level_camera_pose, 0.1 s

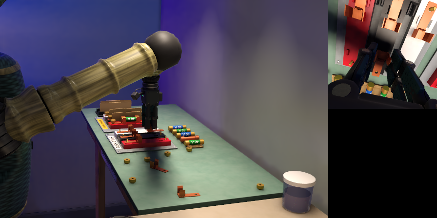R -41 543 1793, 1 100 0, -31 0 95, 30. Base. Camera 621, 1 26 97, 100 -3 0
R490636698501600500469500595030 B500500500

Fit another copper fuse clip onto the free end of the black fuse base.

R490637698501600500468500595027
